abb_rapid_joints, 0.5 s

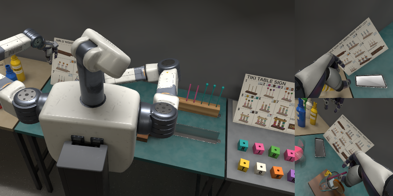R joints 81 8 -105 101 36 -69 95, 488 121 221, 3 10 -100, 96 28 5, 14, tips 15 27 124, 15 67 125, 6 44 70, -10 41 63, -21 39 58. L joints 90 65 -97 93 75 -48 25, 622 361 313, 0 0 -100, -99 17 0, 27, tips 15 -18 124, 15 -76 126, 7 -44 74, -10 -40 66, -21 -39 59. Torso joints 871. Base. Camera -561 -174 1281, 71 1 -71, 8 -99 7
T_ROB_R: MoveAbsJ [80.7,7.6,-105.4,101.5,35.5,-69.1,94.8], vmax, fine, tool0;
T_ROB_R: g_MoveTo 13.7;
T_ROB_R: Set_thumb [15.0,26.7,124.2];
T_ROB_R: Set_index [15.1,66.7,125.5];
T_ROB_R: Set_middle [6.5,44.0,69.7];
T_ROB_R: Set_ring [-9.6,40.9,62.9];
T_ROB_R: Set_little [-21.4,39.2,57.8];
T_ROB_L: MoveAbsJ [89.5,65.1,-96.5,92.9,74.9,-48.3,24.7], vmax, fine, tool0;
T_ROB_L: g_MoveTo 27.2;
T_ROB_L: Set_thumb [15.1,-17.6,124.0];
T_ROB_L: Set_index [15.1,-75.8,125.5];
T_ROB_L: Set_middle [6.7,-43.9,74.1];
T_ROB_L: Set_ring [-9.9,-40.3,66.2];
T_ROB_L: Set_little [-21.5,-39.2,59.2];
Set_torso [870.6];
Set_base [0.0,0.0,0.0];

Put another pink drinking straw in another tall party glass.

T_ROB_R: MoveAbsJ [84.7,14.7,-103.8,106.7,39.4,-68.1,91.6], vmax, fine, tool0;
T_ROB_R: g_MoveTo 13.5;
T_ROB_R: Set_thumb [15.1,26.9,124.2];
T_ROB_R: Set_index [14.7,66.5,125.7];
T_ROB_R: Set_middle [6.5,43.8,72.9];
T_ROB_R: Set_ring [-9.6,40.9,64.9];
T_ROB_R: Set_little [-21.3,38.8,58.9];
T_ROB_L: MoveAbsJ [89.5,64.9,-96.6,93.0,74.7,-48.4,25.0], vmax, fine, tool0;
T_ROB_L: g_MoveTo 26.9;
T_ROB_L: Set_thumb [15.2,-17.3,123.9];
T_ROB_L: Set_index [15.1,-76.4,125.6];
T_ROB_L: Set_middle [6.7,-43.8,73.4];
T_ROB_L: Set_ring [-9.9,-40.3,66.3];
T_ROB_L: Set_little [-21.3,-39.3,59.2];
